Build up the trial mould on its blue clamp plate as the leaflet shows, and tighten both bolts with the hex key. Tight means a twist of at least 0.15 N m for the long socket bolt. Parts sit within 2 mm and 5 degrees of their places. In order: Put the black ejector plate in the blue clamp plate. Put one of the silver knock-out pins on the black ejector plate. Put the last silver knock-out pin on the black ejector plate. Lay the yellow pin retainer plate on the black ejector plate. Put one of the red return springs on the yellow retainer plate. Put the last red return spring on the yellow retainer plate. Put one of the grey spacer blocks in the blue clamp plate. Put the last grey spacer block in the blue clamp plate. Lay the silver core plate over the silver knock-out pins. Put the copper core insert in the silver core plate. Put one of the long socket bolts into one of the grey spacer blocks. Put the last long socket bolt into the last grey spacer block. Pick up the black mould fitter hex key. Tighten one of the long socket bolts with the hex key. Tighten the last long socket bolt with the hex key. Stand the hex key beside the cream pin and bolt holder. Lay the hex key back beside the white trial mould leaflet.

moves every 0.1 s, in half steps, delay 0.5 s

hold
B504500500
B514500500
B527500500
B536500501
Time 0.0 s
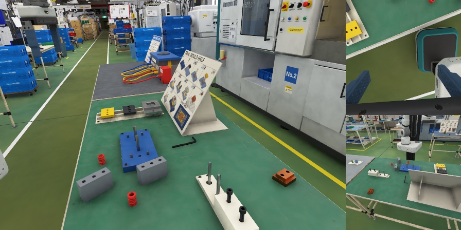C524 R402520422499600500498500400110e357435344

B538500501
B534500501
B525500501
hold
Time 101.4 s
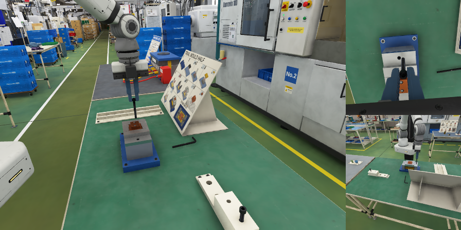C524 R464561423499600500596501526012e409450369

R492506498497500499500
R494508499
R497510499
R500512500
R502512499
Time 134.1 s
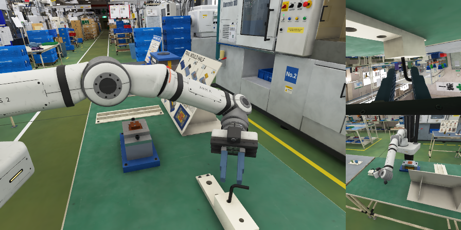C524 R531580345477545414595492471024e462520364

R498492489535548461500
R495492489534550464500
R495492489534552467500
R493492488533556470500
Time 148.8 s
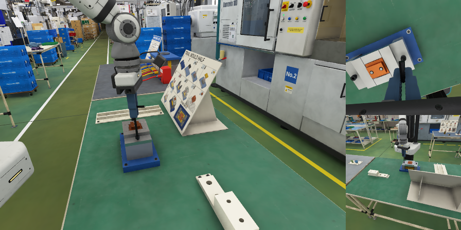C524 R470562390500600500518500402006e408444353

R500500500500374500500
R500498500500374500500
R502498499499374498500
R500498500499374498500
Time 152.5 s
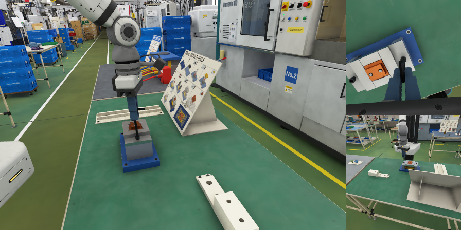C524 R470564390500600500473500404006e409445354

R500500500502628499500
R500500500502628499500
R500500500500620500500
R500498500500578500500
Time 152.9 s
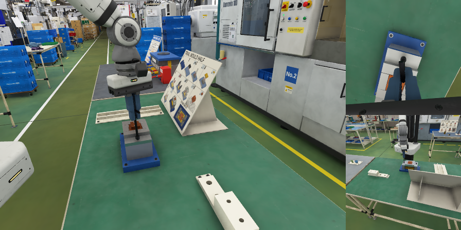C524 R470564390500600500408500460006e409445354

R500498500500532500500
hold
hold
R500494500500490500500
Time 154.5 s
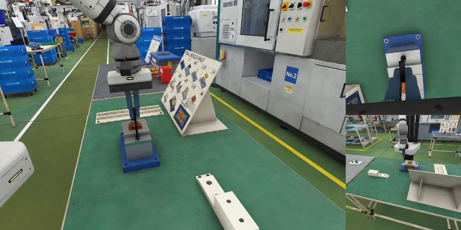C524 R470562391500600500410500457006e408445353

R500500500498374501500
R500500500500374500500
R499498498500374500500
R499498498500374500500
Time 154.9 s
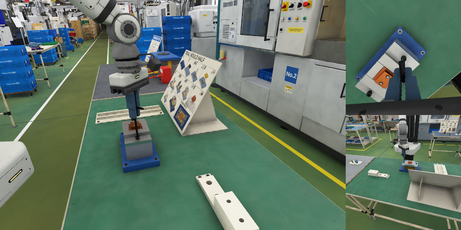C524 R470562391500600500475500403006e408445353

R500500500499374498500
R500500500499374498500
R500500500500374500500
R500500500498374501500
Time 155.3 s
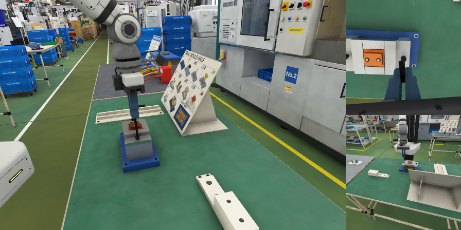C524 R470562391500600500558500418006e408445353

R500500500498374501500
R500498500499374498500
R500498500500374500500
R500498500500374500500
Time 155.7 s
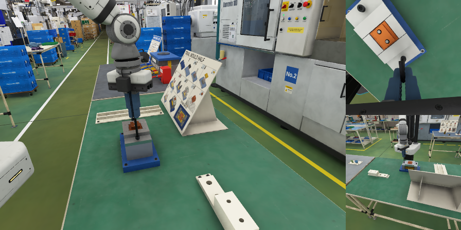C524 R470562390500600500600500492006e408444353

R500500500500382500500
R500502500500422500500
hold
R500506500500494500500
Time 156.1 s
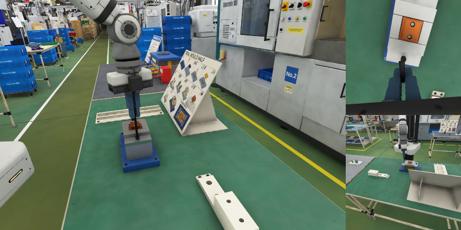C524 R470562390500600500570500571006e408445353

R500508500
R500508500
hold
hold
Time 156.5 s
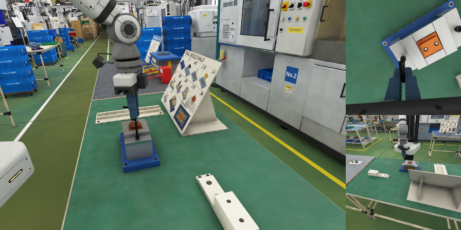C524 R470562390500600500511500599006e408445353

hold
R500498500500548500500
R500498500502598499500
R500500500502626499500
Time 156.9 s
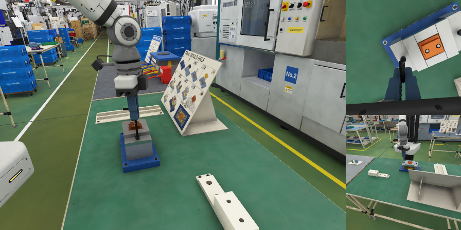C524 R470564390500600500511500599006e409445354

R500500500502628499500
R498500501501628502500
R498500501501628502500
R498500501503628501500
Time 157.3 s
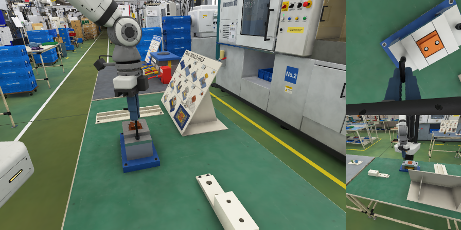C524 R470564390500600500541500591006e409445354

R498500501502628499500
R498500501503628501500
R500500500501628502500
R500500500503628501500
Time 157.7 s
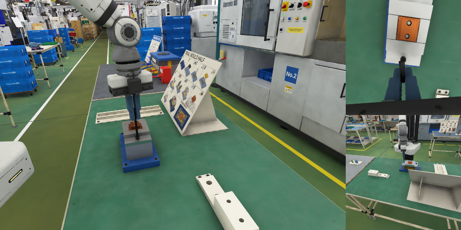C524 R470564390500600500596500526006e409445354

R500500500501628502500
R498500501502628499500
R501500502501628502500
R498500501500628500500
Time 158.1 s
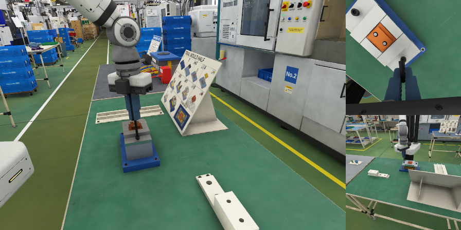C524 R470564390500600500581500442006e408445354

R500500500503628501500
R500500500502628499500
R500500500503628501500
R501500502501628502500
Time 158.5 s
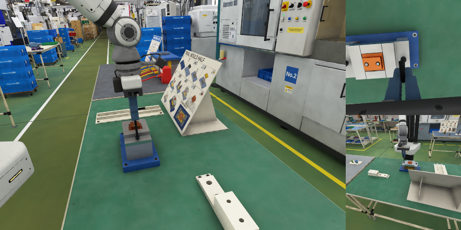C524 R470564390500600500506500400006e408445354

R500500500500628500500
R500500500500628500500
R500500500502628499500
R500500500502628499500
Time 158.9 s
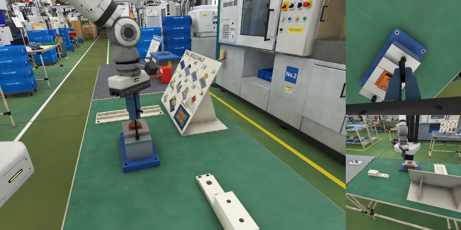C524 R470564390500600500427500432006e409445354

R500500500502620499500
R500500500500578500500
R500500500500532500500
R500498500500506500500
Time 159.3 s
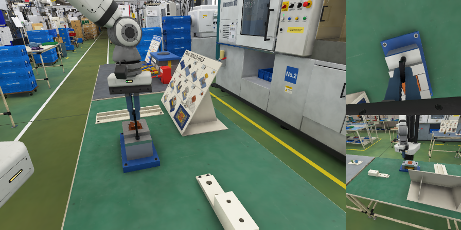C524 R470564390500600500401500514006e409445354

hold
hold
R500494500500490500500
R498488501500476500500
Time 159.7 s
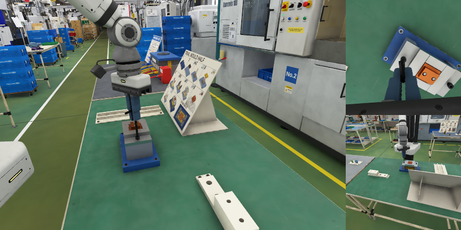C524 R470564390500600500424500565006e409445354

R498488501500438500500
R500494500500400500500
R501500502500378500500
R500500500500376500500
R498500501500376500500
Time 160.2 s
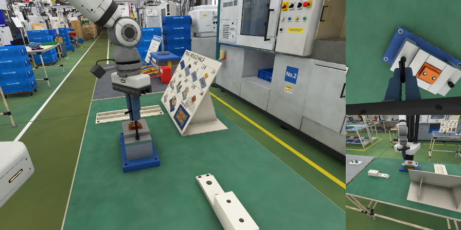C524 R470563390500600500422500562006e408445354

R500498500500376500500
R500500500497374499500
R500500500497374499500
R499500498500374500500
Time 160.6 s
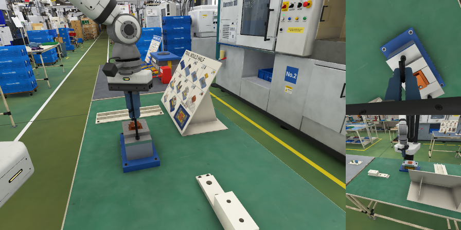C524 R470562391500600500400500499006e408445353

R499498498500374500500
R499498498500374500500
R498500501497374499500
R500500500498374501500
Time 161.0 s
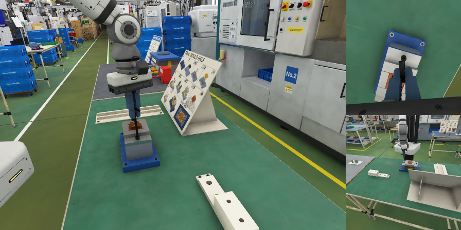C524 R470562391500600500436500423006e408445354

R502500499498374501500
R502500499500374500500
R500500500499374498500
R500498500499374498500
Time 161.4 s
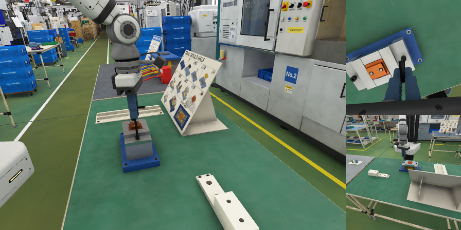C524 R470562391500600500518500402006e408445353

R500498500500374500500
R500500500498374501500
R500500500498374501500
R500500500499374498500
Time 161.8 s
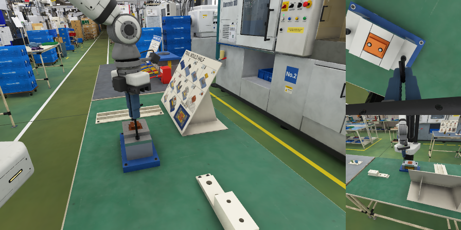C524 R470563390500600500587500450006e408445353

R500498500500374500500
R500498500500374500500
R500500500500382500500
R500502500500424500500
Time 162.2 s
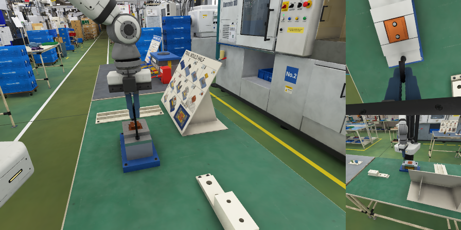C524 R470562390500600500594500535006e408445353

R500502500500468500500
R500506500
R500508500
hold
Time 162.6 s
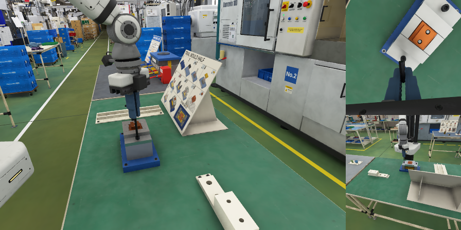C524 R470562391500600500534500594006e408445353

R500508500
hold
hold
R502506499
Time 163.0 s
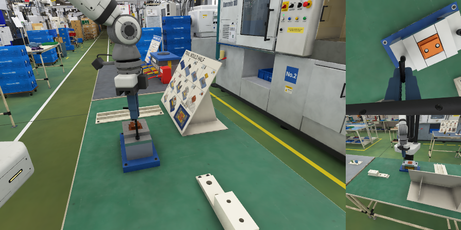C524 R470563391500600500511500599006e408445354

R503504501
R501504502
R499504503
R496504500
R494504499
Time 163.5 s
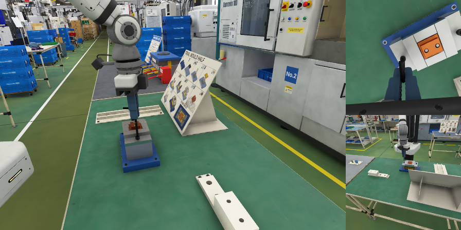C524 R470563391500600500511500599006e408445354

R498504497
R500504496
R503504498
R504504500
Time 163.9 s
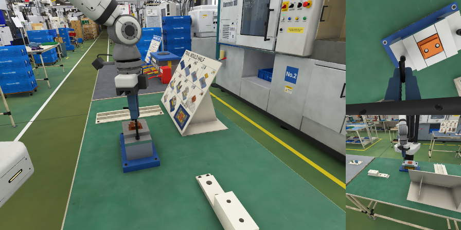C524 R470563391500600500511500599006e408445354

R501504502
R498504501
hold
hold
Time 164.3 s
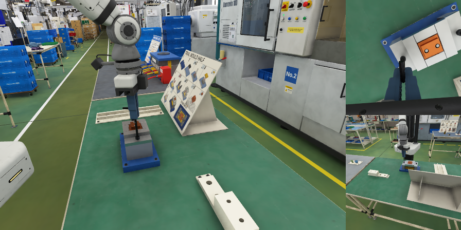C524 R470563390500600501511499599006e408445353

hold
R500500500500548500500
R500500500500598500500
R500500500502626499500
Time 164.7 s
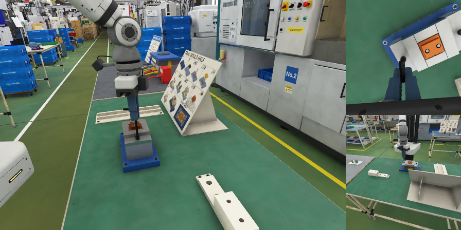C524 R470564390500600500511500599006e409445354

R500500500503626501500
R498500501503628501500
R498500501501628502500
R498500501500628500500
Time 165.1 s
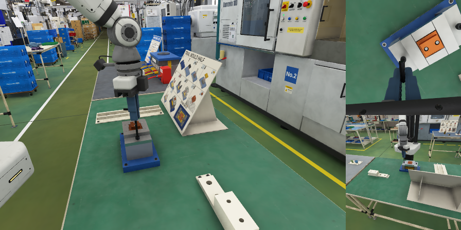C524 R470564390500600500541500591006e409445354

R498500501502628499500
R498500501503628501500
R500500500503628501500
R501500502501628502500
